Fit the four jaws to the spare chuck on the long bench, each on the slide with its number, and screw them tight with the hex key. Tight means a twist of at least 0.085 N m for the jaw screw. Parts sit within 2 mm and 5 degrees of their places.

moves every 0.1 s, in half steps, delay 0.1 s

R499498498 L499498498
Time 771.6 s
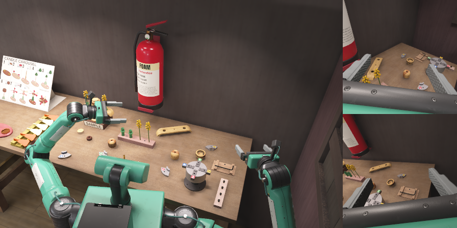C535 R586690468487525596599507512110e611761382 L449691527594519530528511405110e337752514

B498505500
B494517500
B489532500
B485544500
L488498497 B484549500
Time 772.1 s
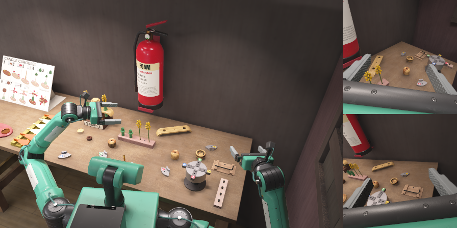C535 R574690464487525596599507512110e599761379 L437691524594519530528511405110e324752510

B484548500
B487540500
B491526500
hold
hold
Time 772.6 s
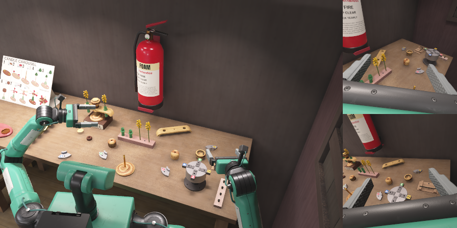C535 R555689460487525596599507512110e581761374 L417691519594518530528511405110e307752506

B500500500
R499496496 L499496498
R491486495e500492500 L489490495e500494500
R494480498e500482500 L493482496e500486500
R501476498e501476498 L501474498e498474499
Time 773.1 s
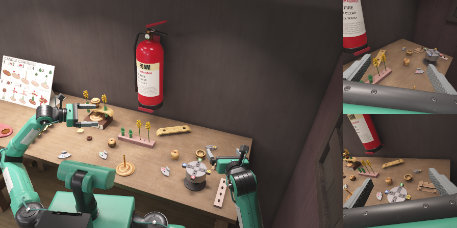C535 R556688460487525596599507512110e581759374 L418689519594518530528511405110e307750506

R499468496e500468500 L501468498e498468499
R497458497e500460500 L499460498e500462500
R496452499e501454502 L497454497e502458501
R499452498e506456510 L496452499e503458503
R499450498e506456510 L499450498e503456503
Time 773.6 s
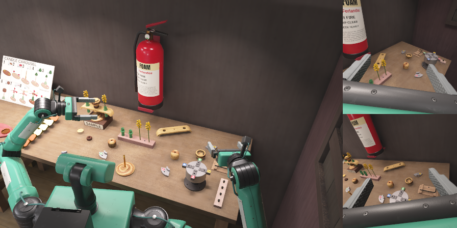C535 R556677460487525596599507512110e582748375 L418679519594519530528511405110e307740506

R499452498e501454504 L499452498e502454501
R497458497e499460498 L497458497e498460499
R497456497e500458500 L496458499e500460500
R496454499e500456500 L498456499e500458500
R499458498e500458500 L499458498e500460500
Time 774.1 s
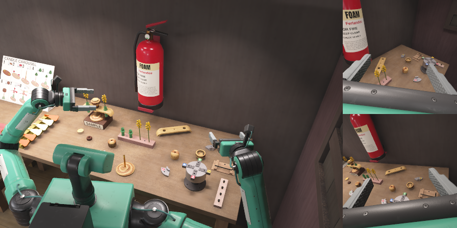C535 R556665460487525596599507512110e582737376 L419667519594519530528511405110e308728506

R499462498e500462500 L497460497e500464500
R499464498e501466502 L497464497e500466500
R496462499e500464500 L499464498e500464500
R496460499e499462498 L499462498e500462500
R497456497e501458498 L497458497e500460500
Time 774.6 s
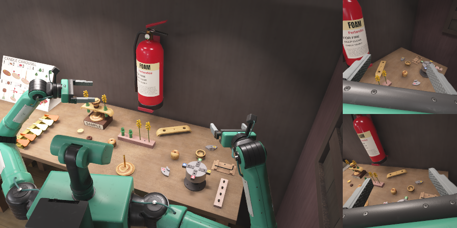C535 R556655460487525596599507512110e582727376 L419657519594519530528511405110e308718506

R499460496e500462500 L497460497e500462500
R499458498e501460502 L497458497e500460500
R498456499e500458500 L499458498e499460502
R497454497e500456500 L498454499e500456500
R497456497e501458498 L497456497e499458502
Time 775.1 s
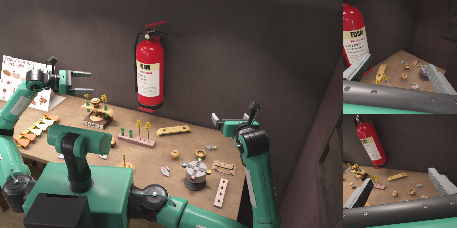C535 R556644460487525596599507512110e582716376 L419646519594519530528511405110e307707506

R497454497e500456500 L497456497e500458500
R497450497e501452502 L499452498e499454502
R497450497e500452500 L499452498e502454501
R499460498e500462500 L497460497e500462500
R499460498e499462502 L497460497e500462500
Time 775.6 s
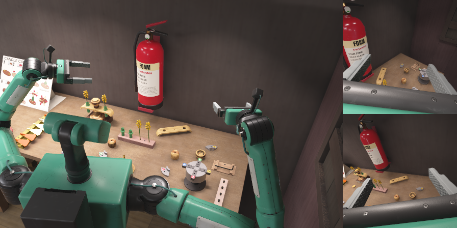C535 R556632460487525596599507512110e582704376 L419634519594519530528511405110e307695506

R496454499e500456500 L497454497e500456500
R497452497e501454498 L497452497e500454500
R497454495e500456500 L497454497e500458500
R499460498e501462502 L499460498e499462502
R498458499e501460502 L499460498e499462502
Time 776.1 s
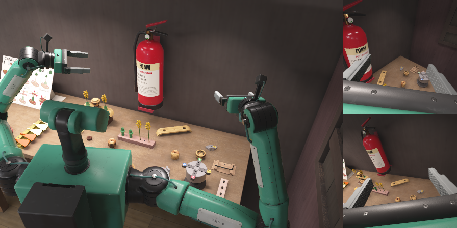C535 R556621460487525596599507512110e582693376 L419623519594519530528511405110e307684506

R496456499e500456500 L498456499e500458500
R497458497e499460498 L497458497e500462500
R497464495e500466500 L497464497e500466500
R497470497e497470495 L497472497e498472499
R497478497e494476490 L497480497e498480499
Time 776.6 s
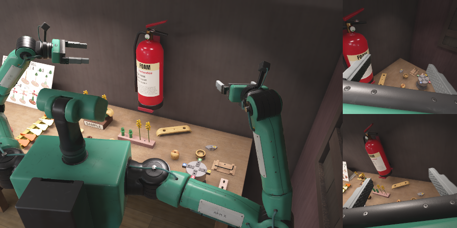C535 R556612460487525596599507512110e581683375 L419613519594519530528511405110e307674506

R497486497e496486493 L497488497e500490500
Le502496501
hold
hold
hold
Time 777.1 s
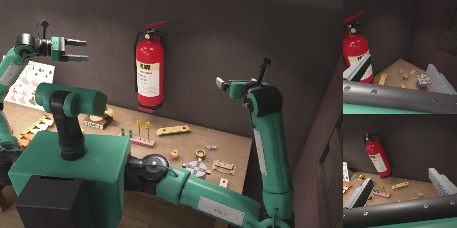C535 R556610460487525596599507512110e581681374 L419612519594519530528511405110e307673506

hold
B500500498
B500500489
R499498498 B500500475
B500500461
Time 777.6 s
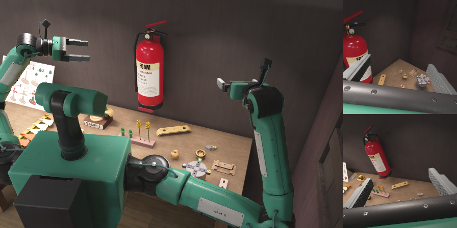C535 R558610456490525596599507508110e580681369 L422612520595519526525511404110e311672510

B500500449
B500500439
B500500431
B500500427
B500500426
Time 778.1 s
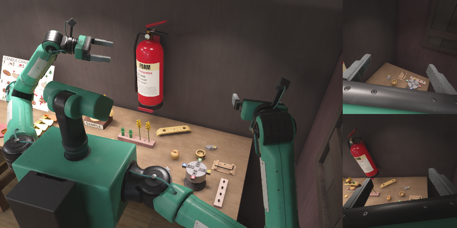C535 R567610424512525596599507485110e568681335 L449612517598519504502511401110e338672534

B500500428
B500500433
B500500442
B500500453
B500500466
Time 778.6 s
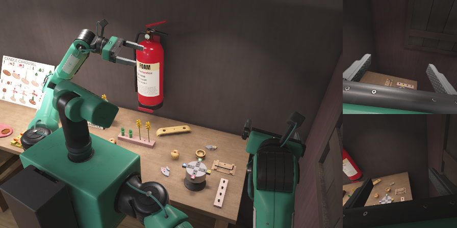C535 R568610391534525591593507463110e549681304 L475612509597519482479511403110e370672550

B500500481
hold
hold
hold
hold
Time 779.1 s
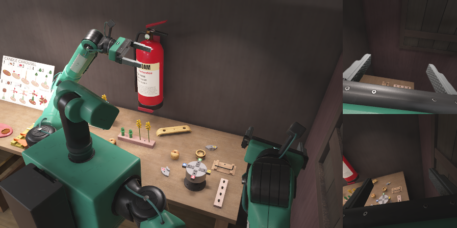C535 R567610387537525589591507460110e545681300 L478612507596519478476511404110e375673552

hold
L476510504499498504460
L454524510496496507460
L429540516495494511460
L412552519494492515460
L405558521493490519460
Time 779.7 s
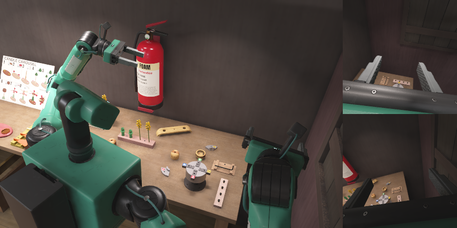C535 R567610387537525590592507460110e545681300 L468618510595524481479507402051e361677550

L407562522492490521479
L409564520492492523500
L410566518494492523500
L409568520494490523500
L412568519494490523500
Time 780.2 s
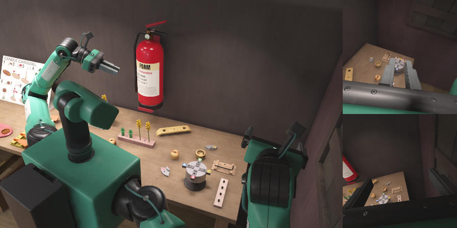C535 R567610387537525590592507460110e545681300 L444636515591541487487497401019e331683537

L416566518494490523500
L420566517495490524500
L430562514496492522500
L437556511497492520500e399410362
L439554510497492520500
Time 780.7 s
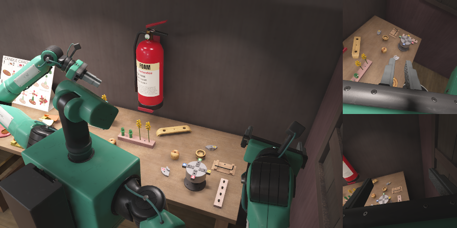C535 R567610387537525590592507460110e546681300 L423653520582557492497490401019e300670506

L434562515496492522500
L426574519495490526500
L420582517497490526500
L419584515496490528500
L423586514496490528500
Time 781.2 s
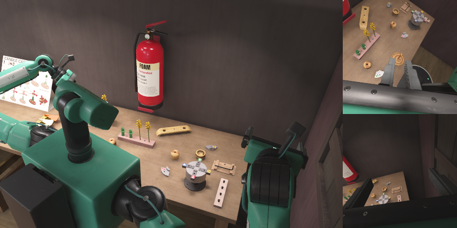C535 R567610387537525590591507460110e546681300 L405672524568573496508487401019e290657479

L428588513498492529500
L430590514498492529500
L432592514498492529500
L435594511498492529500e507460475
L439594510498494529500e510460488
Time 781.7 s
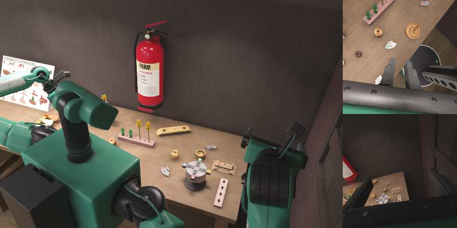C535 R567610387537525590591507460110e546681300 L386696528548588499519488402019e290649468

L443596511499494527500
L447598510501494527500
L452600509501494527500
L457602507499496527500
L462602504499496525500
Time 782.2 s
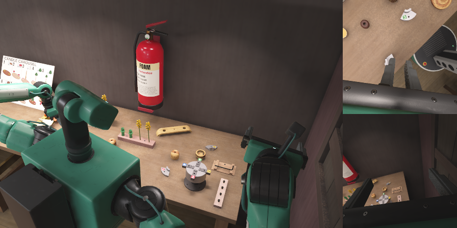C535 R567610387537525590591507460110e546681300 L372723531525597500527493404019e293642473

L467604505502496523500
L472602503502498523500e511522565
L479600500500498521500e510540569
L487586501500498516500
L492566500501500513500
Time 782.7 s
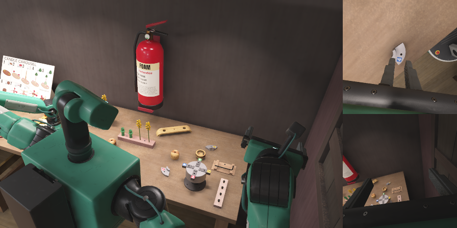C535 R567610387537525590592507460110e546681300 L365751532505600500530498405019e296649490

L496536499502500509500
L498512499
hold
hold
hold
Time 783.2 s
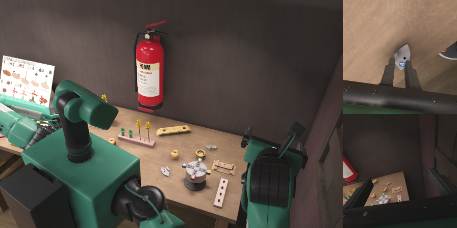C535 R567610387537525590591507460110e546681300 L364758532500600500530500405019e297652493

hold
L494506507
L488512513
L491520510498502499500
L497526503
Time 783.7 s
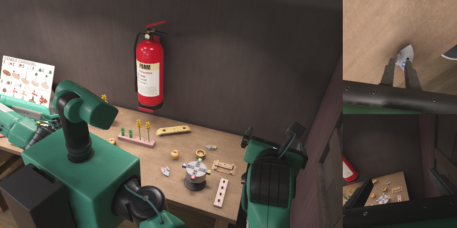C535 R567610387537525590591507460110e546681300 L363760534500600500530500405019e297653494

L498528499500500500500
L498526499
L501516498
hold
hold
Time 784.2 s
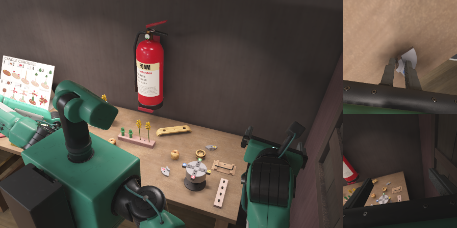C535 R567610387537525590591507460110e546681300 L363766534500600500530500405019e298656497

hold
L498498499
L498498499500500500481
hold
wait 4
L502476499500504500500
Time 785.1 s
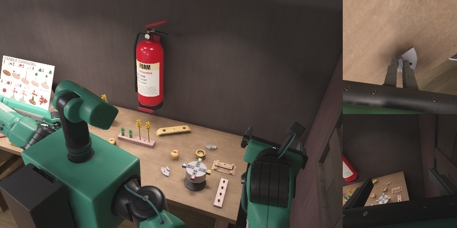C535 R567610387537525590591507460110e546681300 L363766534500600500530500405011e298656497

L509454496500510500500
L531436492500518500500
L556428486500524500500
L576432480500530500500
L589444477500534500500
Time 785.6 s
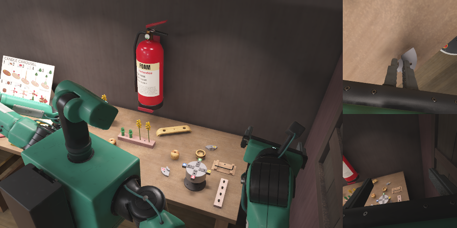C535 R567610387537525590591507460110e546681300 L371752532500600500515500401011e297655496

L596454475500536500500
L600460476501536498500
L601466474501538498500
L603468473500540500500
L603472473500540500500e592632596
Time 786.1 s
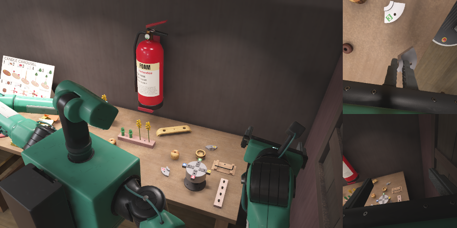C535 R567610387537525589591507460110e546681300 L397741526500600500481500402011e308683516

L605474473500540500500
L605476473500540500500
L606478471498542499500e633562581
L604480469498542499500e635512575
L604480471500542500500e630480570
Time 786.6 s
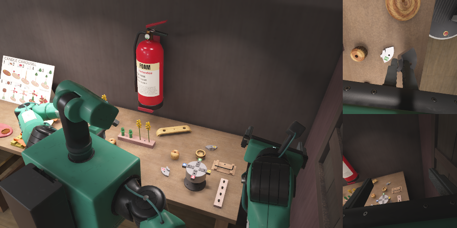C535 R567610387537525589591507460110e546681300 L428734518499600500443499418011e342704539

L604482471501544498500e627464558
L604484471501544498500e623454549
L602486470500542500500e620450540
R496498499 L603486473498542499500e622458526
L603486473499542498500e623476512
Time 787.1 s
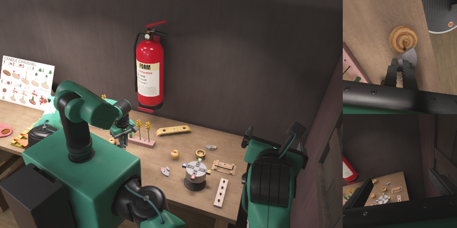C535 R567610387537525589591507460110e545681300 L454731511499600500418499443011e376693551

L603488473501542498500e622492503
L603490473501542498500e618490495
L603492473500542500500e612464492
L603494473500540500500e606466486
L605494473499540498500e604478477
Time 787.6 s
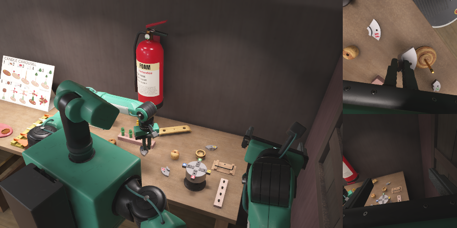C535 R567610387537525589591507460110e546681301 L482728504498600501402499479011e407686550

L603496473499538498500e602490470
L603498473501538498500
L605500473501536498500
L605504473499534498500
L601510474499532498500
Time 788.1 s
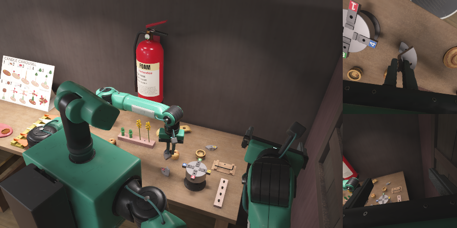C535 R567610387537525589591507460110e546681301 L511729497499600500401499514011e433684540

L594516476501530498500
L571522483501524498500
L545524488501518498500
L519516497
hold
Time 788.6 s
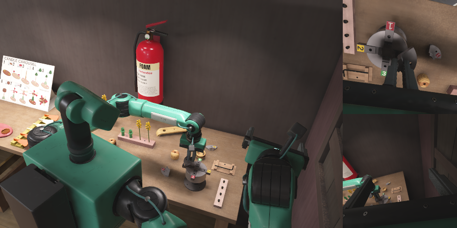C535 R568610387537525590591507460110e546681301 L531734491499600501407499536011e447686531

hold
hold
hold
hold
L496496499
